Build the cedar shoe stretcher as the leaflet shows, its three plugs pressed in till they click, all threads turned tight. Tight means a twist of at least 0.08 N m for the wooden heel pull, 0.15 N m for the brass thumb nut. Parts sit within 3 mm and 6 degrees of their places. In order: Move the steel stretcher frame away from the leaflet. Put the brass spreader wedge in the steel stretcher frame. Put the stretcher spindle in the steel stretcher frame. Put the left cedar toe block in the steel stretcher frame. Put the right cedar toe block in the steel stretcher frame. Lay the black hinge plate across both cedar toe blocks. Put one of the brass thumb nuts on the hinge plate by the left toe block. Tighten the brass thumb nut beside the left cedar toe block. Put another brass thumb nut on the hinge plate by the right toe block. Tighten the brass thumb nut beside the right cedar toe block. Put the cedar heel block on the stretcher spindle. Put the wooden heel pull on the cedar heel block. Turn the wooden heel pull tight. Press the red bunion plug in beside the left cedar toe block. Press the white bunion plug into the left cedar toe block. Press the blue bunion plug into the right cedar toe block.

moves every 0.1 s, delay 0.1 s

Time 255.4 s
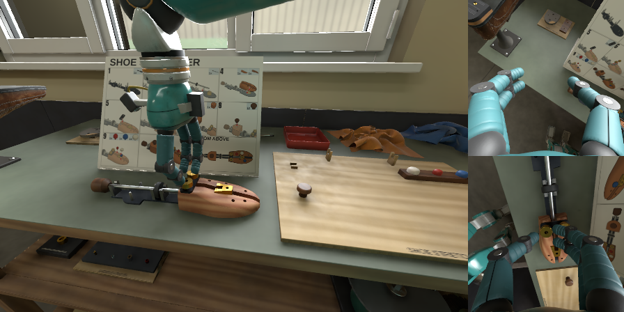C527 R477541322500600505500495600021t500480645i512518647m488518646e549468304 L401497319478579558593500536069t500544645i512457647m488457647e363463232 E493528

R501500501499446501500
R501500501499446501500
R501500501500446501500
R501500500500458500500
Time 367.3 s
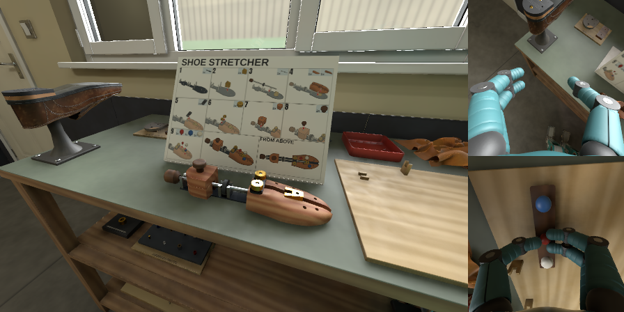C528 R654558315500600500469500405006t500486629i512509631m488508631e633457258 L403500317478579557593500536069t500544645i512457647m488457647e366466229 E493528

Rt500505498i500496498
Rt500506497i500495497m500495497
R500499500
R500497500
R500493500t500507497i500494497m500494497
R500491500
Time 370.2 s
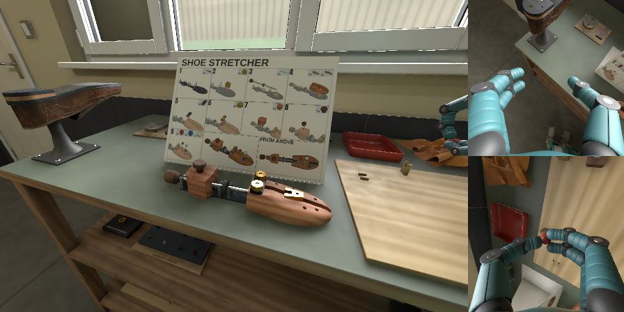C528 R603537337515587547500548412005t500486630i512509632m488508632e631449259 L403501317478579557593500536069t500544645i512457647m488457647e366466229 E493528

R442499506504491502500
R440500504500490503500e482502529
R441501501495490503500e478500531
R441501499491490503500e474499532
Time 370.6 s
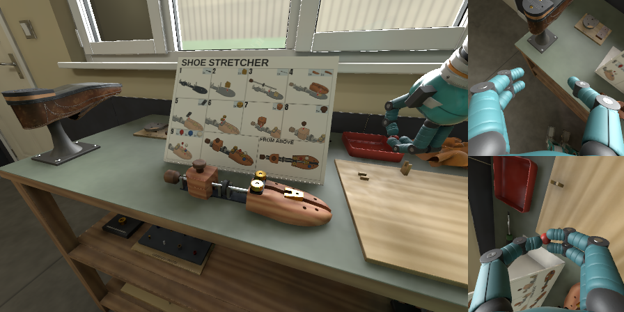C528 R576537340505585552511551415005t500486630i512509632m488508632e623451271 L403500317478579557593500536069t500544645i512457647m488457647e366466229 E493528

R443501496487491503500e472498531
R444502493484491502500e467498532
R446504490482491500500e462500533
R448504489481491499500e459502531
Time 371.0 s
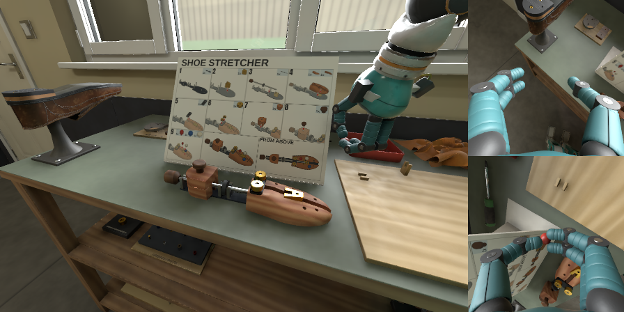C528 R551538337497594533522533408005t500486630i512509632m488508632e609450286 L403501317478579557593500536069t500544645i512457647m488457647e366466229 E493528

R450506486480491498500
R451508484481491497500
R459512484486493497500
R468513486492494498500
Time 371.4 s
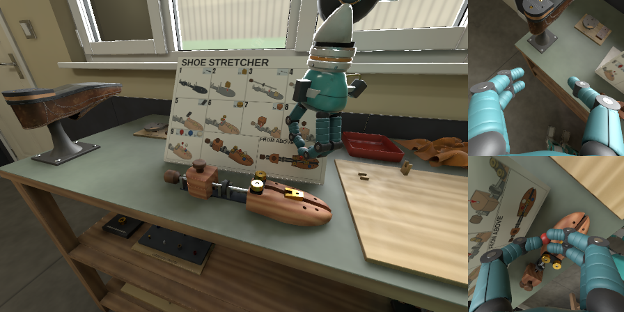C528 R530541331498600506535506407005t500486630i512509632m488508632e590454297 L403500317478579557593500536069t500544645i512457647m488457647e366466229 E493528

R480512491496497499500
R489511495
R496507498
R499503499
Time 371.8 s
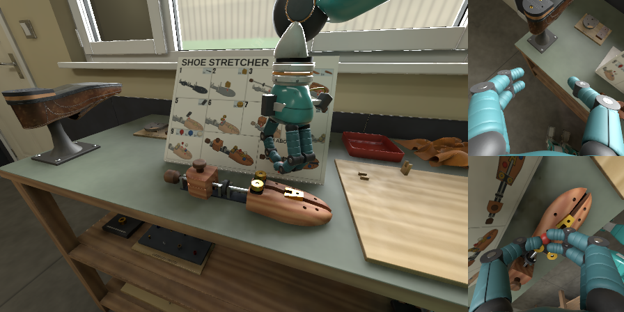C528 R522546327500600500539500408005t500486630i512509632m488508632e584458299 L403500317478579557593500536069t500544645i512457647m488457647e366466229 E493528

hold
hold
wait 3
R500502499
R500504498
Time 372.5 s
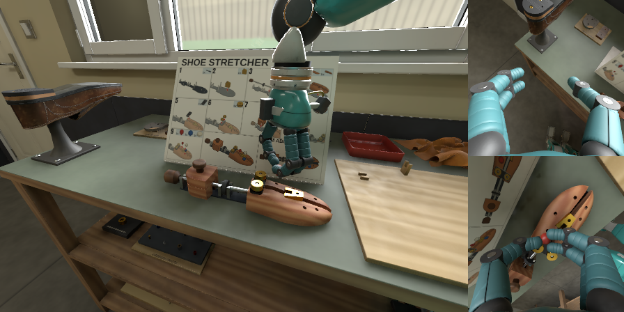C528 R522547327500600500538500408005t500486630i512509632m488508632e584458299 L403500317478579557593500536069t500544645i512457647m488457647e366466229 E493528

R499506498501499499500
R499505499
R500503499
hold
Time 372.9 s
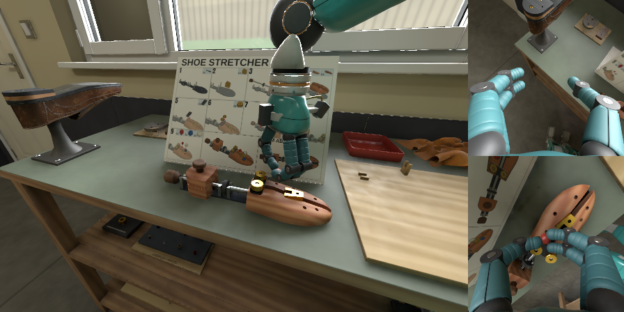C528 R522549326500600501539501408005t500486630i512509632m488508632e584459300 L403500317478579557593500536069t500544645i512457647m488457647e366466229 E493528

R500502500
R500502500
R500503500
R500505500
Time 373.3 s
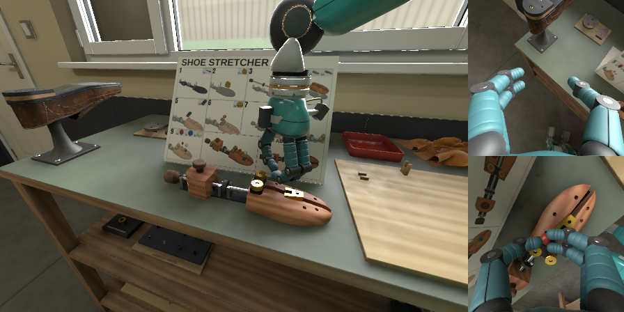C528 R522550326500600501539501408005t500486630i512509632m488508632e583459300 L403500317478579557593500536069t500544645i512457647m488457647e366466229 E493528

R500506500
R500505500
R500504500
R500503500
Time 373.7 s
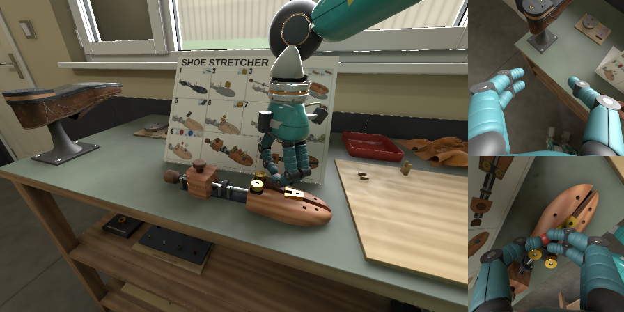C528 R522552326500600501539501408005t500486630i512509632m488508632e583460300 L403500317478579557593500536069t500544645i512457647m488457647e366466229 E493528

R500502500
hold
hold
hold
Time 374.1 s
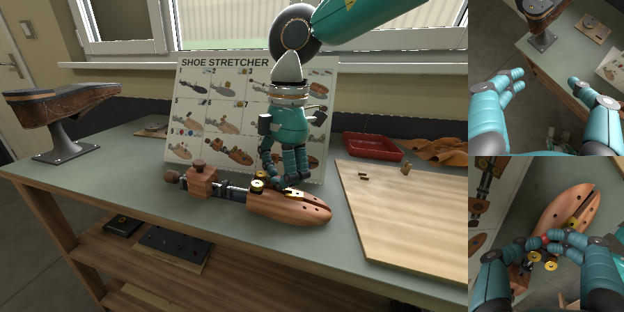C528 R522553326500600501539501408005t500486630i512509632m488508632e583461300 L403500317478579557593500536069t500544645i512457647m488457647e366466229 E493528

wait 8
Rt500507496i500494496m500494496
Rt500505497i500497497m500497497
Rt500501499i500502499m500502499
Rt500499500i500504499m500505499
Ri500504499m500505499
Rm500504500
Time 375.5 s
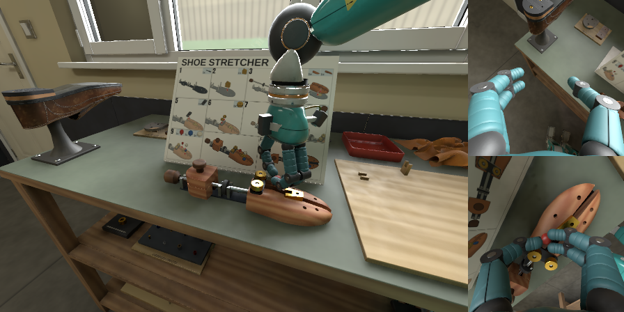C528 R522553326500600501539501408008t500486629i512511630m488511631e583461300 L403500317478579557593500536069t500544645i512457647m488457647e366466229 E493528

R500499500m500502500
R500496500
R500492500
R500491500
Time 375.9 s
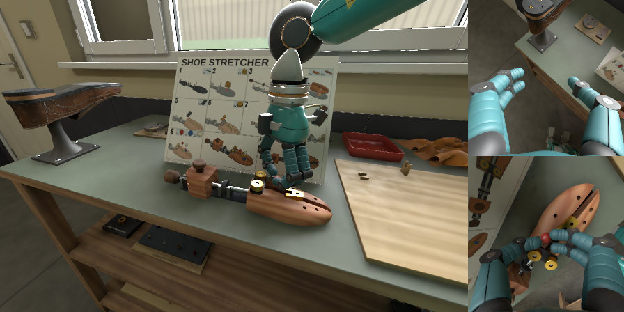C528 R522551326500600501539501408011t500485630i512514630m488514631e583460300 L403500317478579557593500536069t500544645i512457647m488457647e366466229 E493528

R500493500
hold
hold
Rt500502500i500499501m500498500
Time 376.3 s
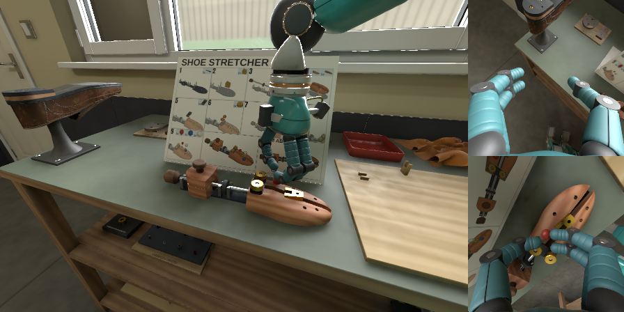C528 R522549326500600501539501408011t500486630i512514630m488514631e584459300 L403500317478579557593500536069t500544645i512457647m488457647e366466229 E493528

Rt500506500i500496501m500495500
Ri500495500
Ri500495500m500495500
Rt500504500i500495500m500495500
Rt500504500i500495500m500495500
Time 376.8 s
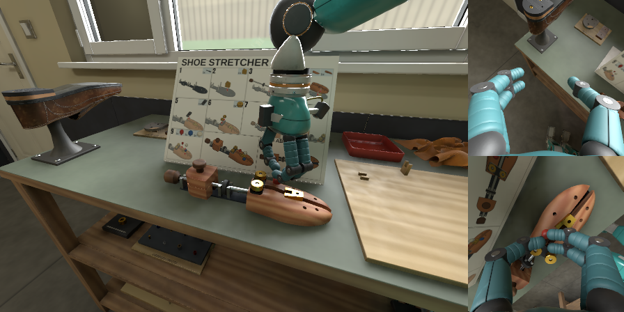C528 R522549326500600501539501408000t500491630i512508631m488508631e584459300 L403500317478579557593500536069t500544645i512457647m488457647e366466229 E493528

Rt500500499i500499499m500499499
R500502500t500503497i500496498m500497498
R500506500t500507494i500493496m500493496e497500501
R500509500t500512492i500490494m500490494
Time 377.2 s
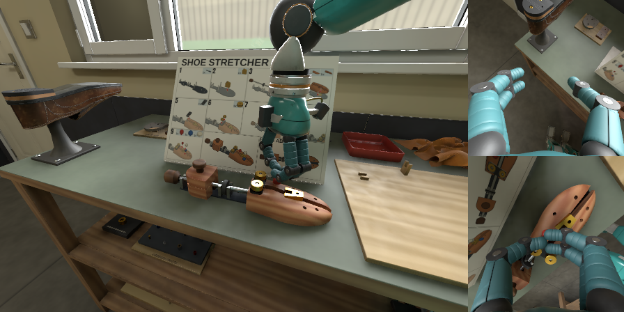C528 R522550326500600501539501408000t500495628i512504629m488504629e583459300 L403500317478579557593500536069t500544645i512457647m488457647e366466229 E493528

R499508500t500510494i500492495m500492495
R500506500t500505498i500496498m500496498
R501506499t500500501i500499500m500499500
R501508499t500497502i500501501m500501501
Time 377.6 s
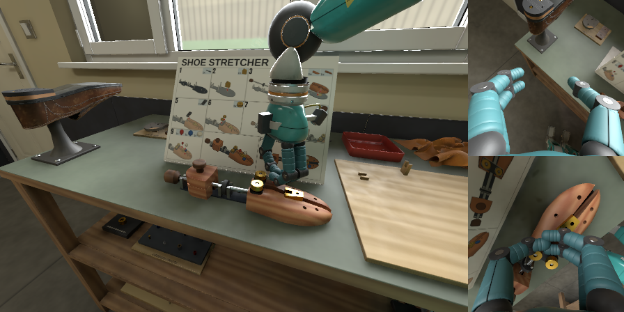C528 R522552326500600502539501408000t500498626i512503629m488503628e583460300 L403500317478579557593500536069t500544645i512457647m488457647e366466229 E493528

R501510499t500501500i500498499m500498499
R501510499t500506497i500494497m500494497
Rt500507497i500494497m500494497
hold
Rm500494498
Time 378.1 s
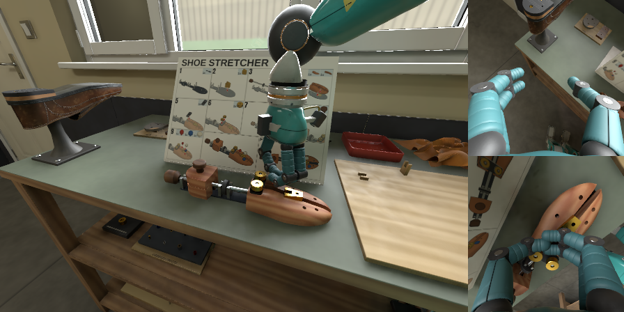C528 R521553327500600502539502408000t500498624i512502627m488502627e582460300 L403501317478579557593500536069t500544645i512457647m488457647e366466229 E493528

Ri500494498
R501509498
R501511498t500507498i500493498m500493498
R501512498
R501514498
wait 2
R502508498
R502501498m500494498
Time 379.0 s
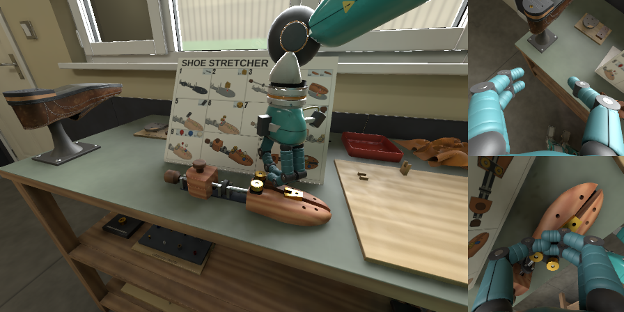C528 R521553327500600502539502408000t500498624i512502627m488501627e582461301 L403501317478579557593500536069t500544645i512457647m488457647e366466230 E493528

R501495498t500502500i500498499m500499499
R501489498t500497503i500503501m500504501
R500482499t500485504i500515502m500515502
R500479500t500484504i500515502m500515502
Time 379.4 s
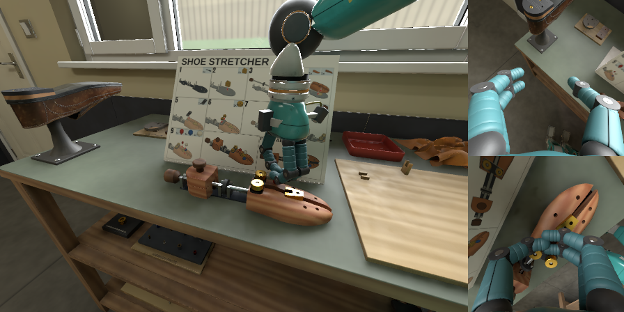C528 R522549326500600501539501408000t500496627i512504629m488504629e584457299 L403500317478579557593500536069t500544645i512457647m488457647e366465229 E493528

R500482500
R500487500t500494500
R500493500
hold
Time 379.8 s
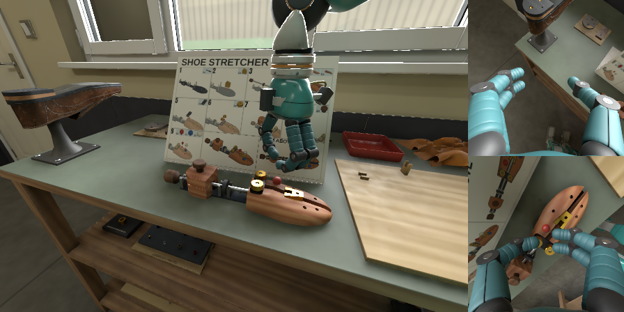C528 R522542326500600501539501408019t500481630i512517631m488517631e585454299 L403500317478579557593500536069t500544645i512457647m488457647e366466229 E493528

hold
hold
hold
hold
hold
R500501500
hold
R500501500
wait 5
R509492504500502500500t500498500i500503500m500503500
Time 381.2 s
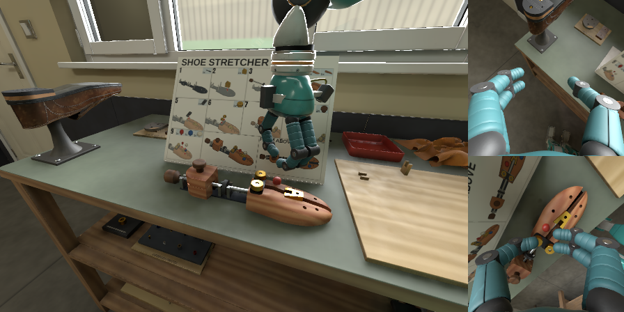C528 R522542326500600501539501408020t500481629i512518631m488518631e585454299 L403500317478579557593500536069t500544645i512457647m488457647e366466229 E493528

R519484509502504501500
R532483513508507503500m500502500
R541488514514511504500e541485478
R546491514518512504500
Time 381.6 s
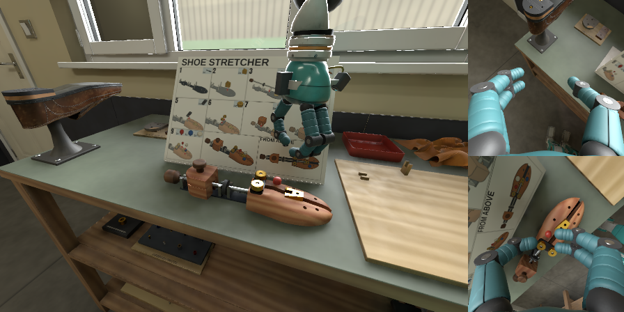C528 R530537329499600506534507406024t500479629i512520631m488520631e593451295 L403500317478579557593500536069t500544645i512457647m488457647e366466229 E493528

R545493513519511504500
R547496510519512503500
R549498508518512502500
R551499507516512501500
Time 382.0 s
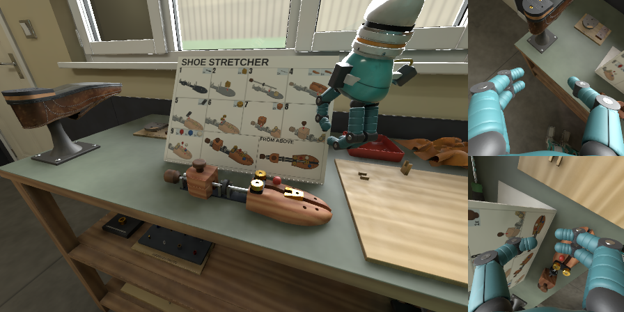C528 R552533336497593537513537408025t500479629i512521631m488520631e615448279 L403500317478579557593500536069t500544645i512457647m488457647e366466229 E493528

R554499505514512500500e530501467
R556500503510513499500e525500469
R556501501505513499500e522499470
R556504497500513499500e517499473
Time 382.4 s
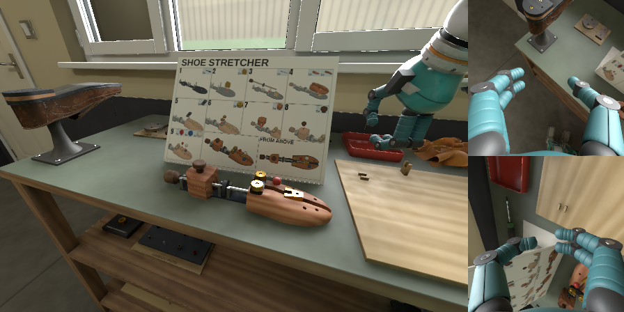C528 R576533338505585553496553415025t500479629i512521631m488520631e627449266 L403501317478579557593500536069t500544645i512457647m488457647e366466229 E493528

R557502495497513500500e514496473
R556504492492513502500
R554506490488512503500
R551505489486511504500
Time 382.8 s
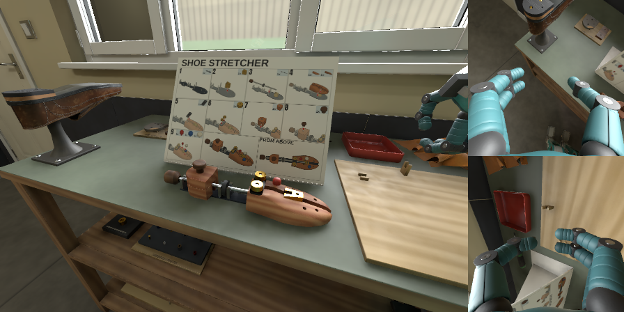C527 R599532334513589544479546414025t500479629i512521631m488520631e630445254 L401497316478579557593500536069t500544645i512457647m488457647e363463228 E493528

R549507488484511506500
R546509486483511507500
R545510484482511508500
R543513482483511509500
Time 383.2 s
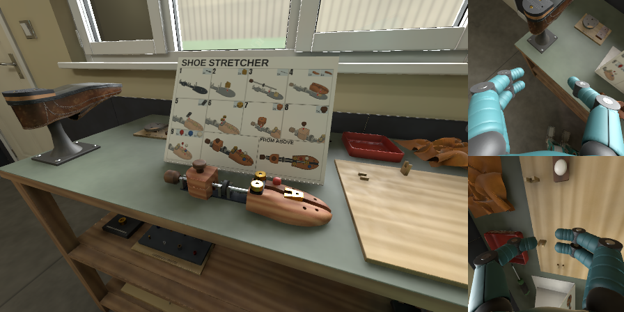C528 R623538329510598520461522411025t500479629i512521631m488520631e634449253 L403501317478579557593500536069t500544645i512457647m488457647e366466229 E493528

R540517482486511509500
R533520483491509506500
R524521486495506503500
R514519491
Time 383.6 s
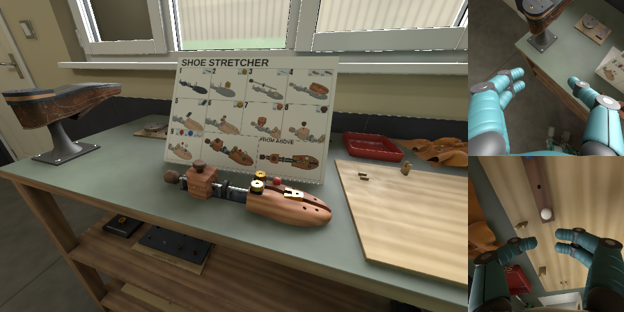C528 R639546321501600501447501415025t500479629i512521631m488520631e633452255 L403500317478579557593500536069t500544645i512457647m488457647e366466229 E493528

R506515496
R502508499e499500504
hold
hold
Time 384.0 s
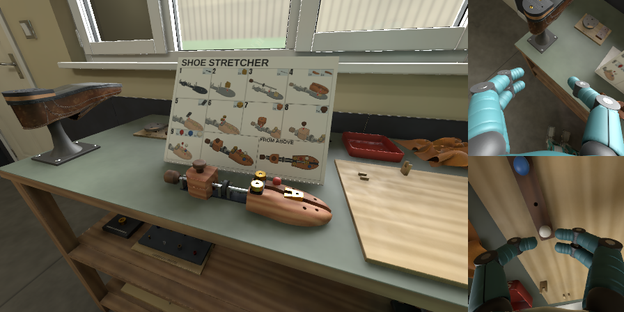C528 R642551319500600500446500416025t500479629i512521631m488520631e633453257 L403501317478579557593500536069t500544645i512457647m488457647e366466229 E493528

hold
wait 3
R500499500
hold
hold
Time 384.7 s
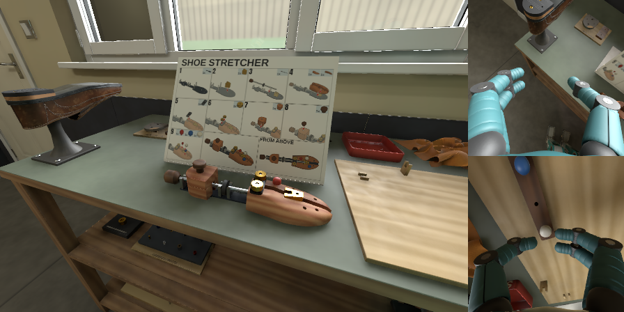C528 R642551319500600500446500416025t500479629i512521631m488520631e633453257 L403500317478579557593500536069t500544645i512457647m488457647e366466229 E493528

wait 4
R500503500
R499507501
R499511501
R500513501
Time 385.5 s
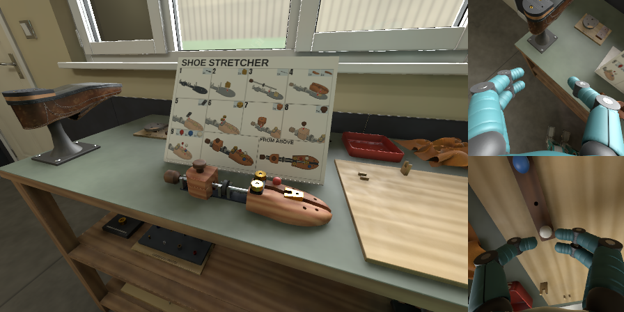C528 R642554319500600500446500416025t500479629i512521631m488520631e633454258 L403501317478579557593500536069t500544645i512457647m488457647e366466229 E493528

R500512500
R500509500
R500506500
R500504500
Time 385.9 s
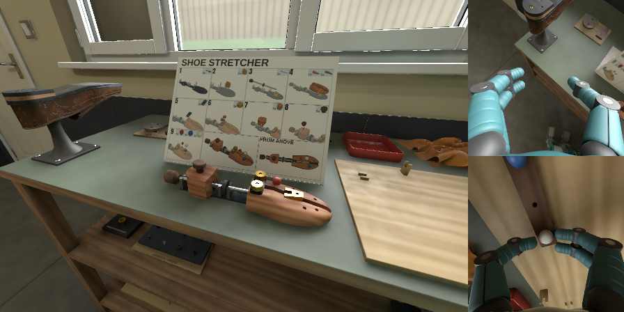C528 R642558319500600500446500416025t500479629i512521631m488520631e632456260 L403500317478579557593500536069t500544645i512457647m488457647e366466229 E493528

R500503500
hold
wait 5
Rt500506501i500495500m500495500
Rt500506501
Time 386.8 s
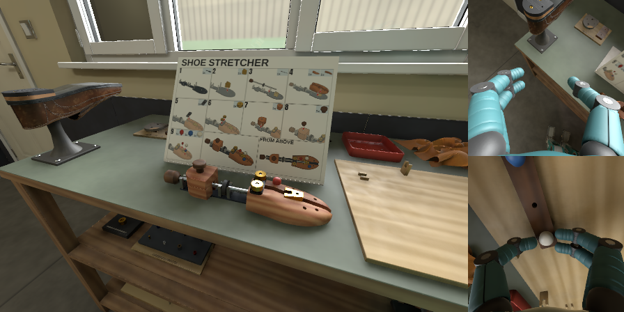C528 R642559319500600500446500416024t500479629i512521631m488520631e632456260 L403500317478579557593500536069t500544645i512457647m488457647e366466229 E493528

Rt500505500i500495500m500495500
Rt500503500i500494500m500495500
Rt500498500i500494500m500495500
Rt500498499i500499499m500497499
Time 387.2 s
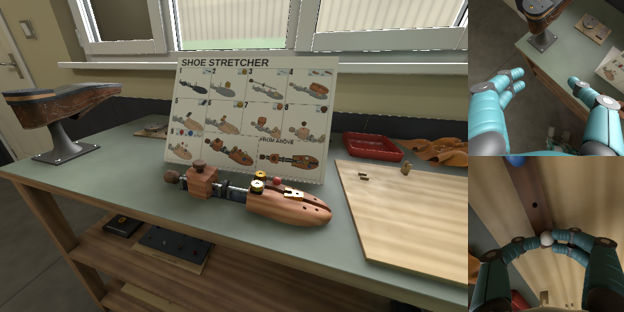C528 R642559319500600500446500416014t500484630i512515632m488515631e632456260 L403500317478579557593500536069t500544645i512457647m488457647e366466229 E493528

Rt500501498i500498498
Rt500506497i500498498m500498498
Rt500506497i500497498
Rt500504498
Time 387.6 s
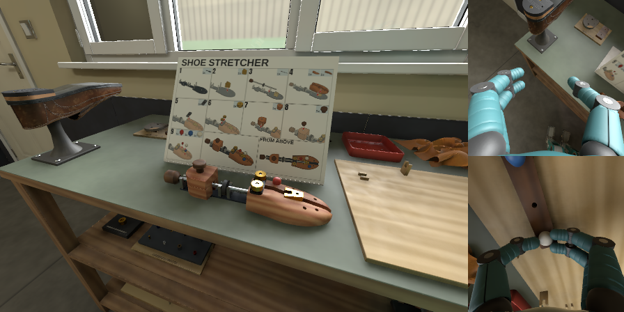C528 R642559319500600500446500416013t500483629i512514631m488513631e632456260 L403500317478579557593500536069t500544645i512457647m488457647e366466229 E493528

Rt500505498i500496498m500496498
Ri500495498
hold
hold
